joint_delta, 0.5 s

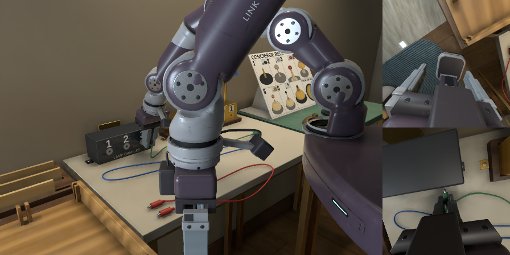R joints 25 43 17 80 -18 24 40, 542 -452 45, 21 -23 -95, -76 -65 -1, 13. L joints -9 14 13 119 1 34 8, 394 121 138, 0 0 -100, 0 -100 0, 94. Torso joints 659. Base. Camera 395 482 434, 1 -94 -34, -100 -1 -1

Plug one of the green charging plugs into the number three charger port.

R513544472445531534455487 L497502499498498501504500 B500500500
